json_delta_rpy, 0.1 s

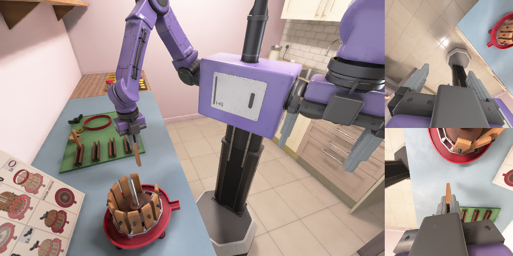R 421 -252 1044, 0 -1 -100, 95 -30 0, 11. L 389 260 1267, 0 0 -100, 0 -100 0, 94. Base. Camera 710 216 1468, -68 -48 -56, -59 81 2

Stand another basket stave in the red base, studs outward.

{"right": {"position": {"x": 7.7, "y": 22.7, "z": 2.0}, "rotation": {"roll": 0.0, "pitch": 0.0, "yaw": 0.9}, "grip": 0.01}}
